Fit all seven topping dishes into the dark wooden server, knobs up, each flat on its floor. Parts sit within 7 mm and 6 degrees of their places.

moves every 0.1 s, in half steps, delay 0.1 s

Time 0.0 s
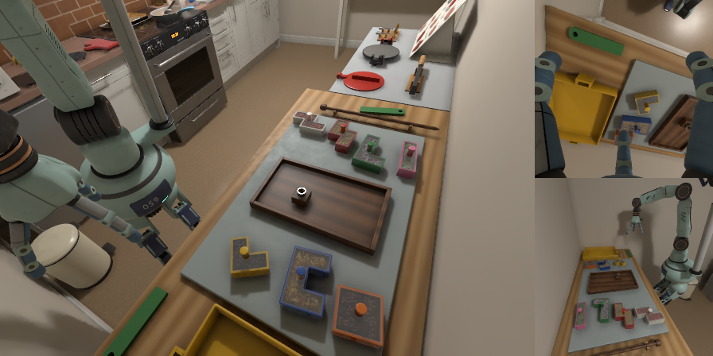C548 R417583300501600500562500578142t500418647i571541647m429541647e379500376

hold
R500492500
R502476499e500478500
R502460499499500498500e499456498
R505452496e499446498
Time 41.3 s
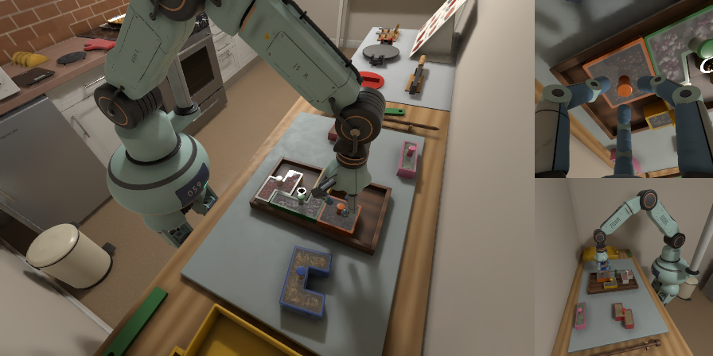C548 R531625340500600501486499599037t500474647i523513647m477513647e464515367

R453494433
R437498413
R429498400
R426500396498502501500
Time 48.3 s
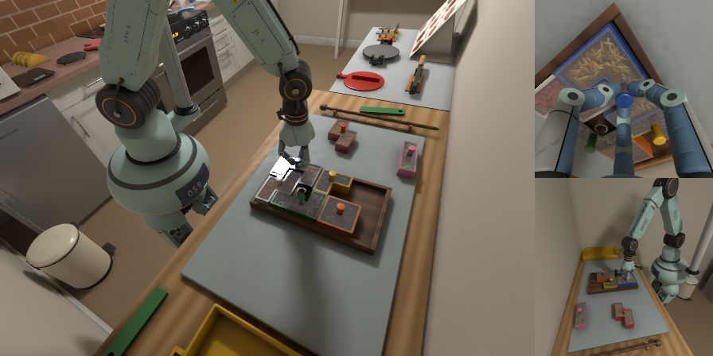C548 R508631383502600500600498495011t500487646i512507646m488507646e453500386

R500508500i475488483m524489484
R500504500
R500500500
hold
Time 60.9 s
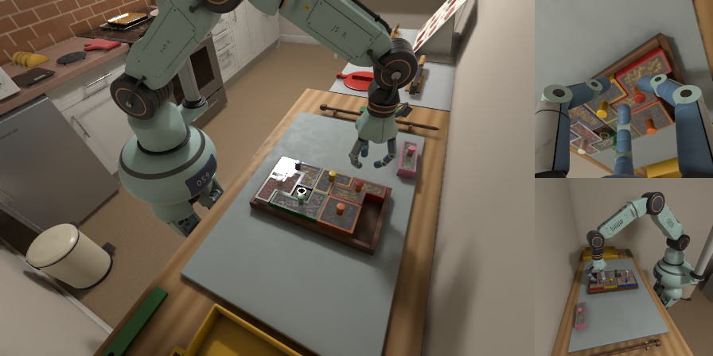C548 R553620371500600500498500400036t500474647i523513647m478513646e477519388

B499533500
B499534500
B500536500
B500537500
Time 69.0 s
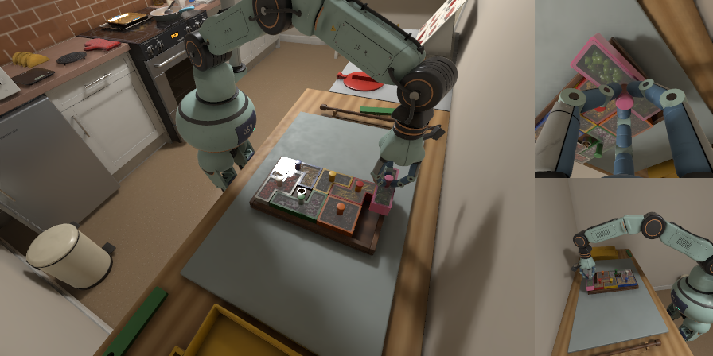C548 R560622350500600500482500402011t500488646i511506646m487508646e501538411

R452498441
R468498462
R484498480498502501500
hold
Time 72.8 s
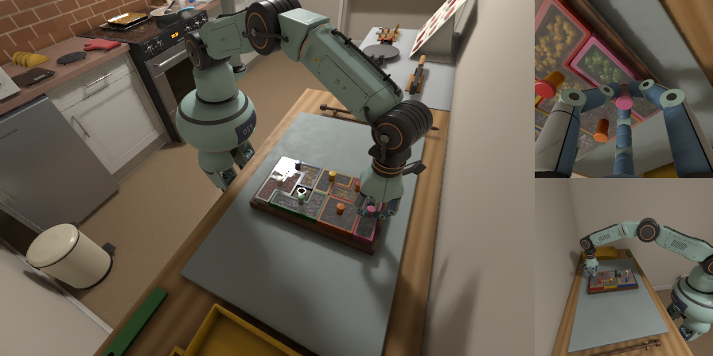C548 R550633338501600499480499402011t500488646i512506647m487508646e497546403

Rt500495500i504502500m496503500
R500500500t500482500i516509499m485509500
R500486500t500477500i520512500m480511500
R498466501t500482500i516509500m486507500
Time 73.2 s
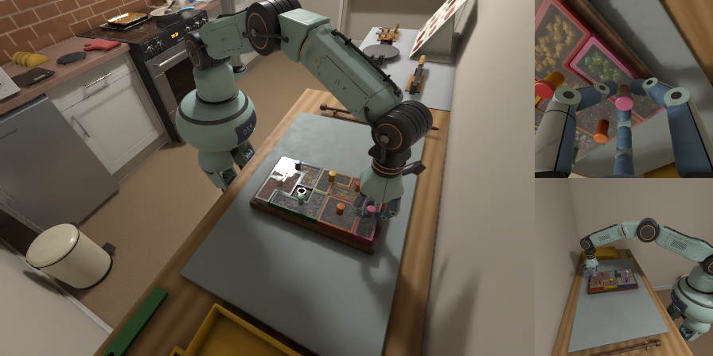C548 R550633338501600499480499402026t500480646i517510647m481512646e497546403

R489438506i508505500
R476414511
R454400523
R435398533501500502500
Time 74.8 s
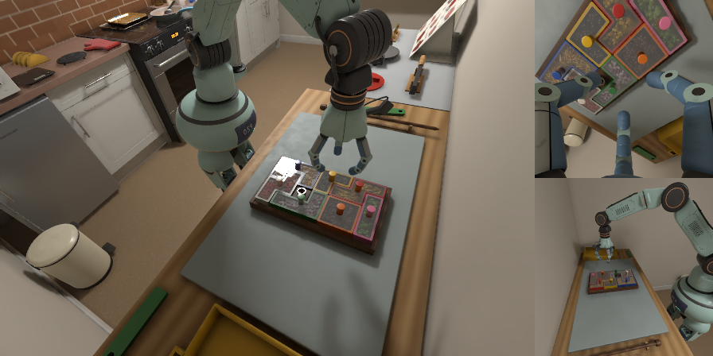C548 R528600349500600499480499402060t500462646i533519646m467519646e480511417

hold
hold
hold
hold
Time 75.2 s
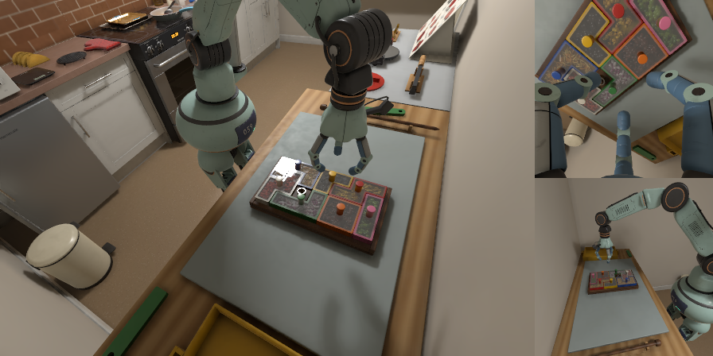C548 R528600349500600499480499402060t500462646i533519646m467519646e480511417

done
